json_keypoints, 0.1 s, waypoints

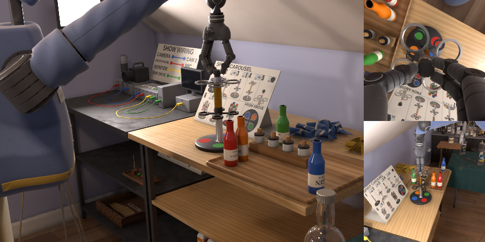R 753 210 311, -1 0 -100, -68 74 1, 22, tips 0 -23 176, 15 22 178, -15 23 178. Base. Camera 169 -1652 663, 22 94 -27, 97 -24 -6
{"arm": {"points": [754.8, 210.0, 431.2, 767.7, 194.3, 311.0, 739.0, 225.5, 311.3], "thumb": [0.0, -22.6, 175.7], "index": [15.2, 21.7, 177.5], "middle": [-15.2, 22.9, 177.6]}, "base": [0.0, 0.0, 0.000]}

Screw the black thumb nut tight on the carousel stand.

{"arm": {"points": [753.4, 209.6, 431.2, 756.3, 196.0, 311.2, 748.3, 223.0, 311.2], "thumb": [0.0, -15.5, 173.0], "index": [15.2, 15.6, 175.5], "middle": [-15.2, 15.8, 175.5]}, "base": [0.1, 0.1, 0.001]}
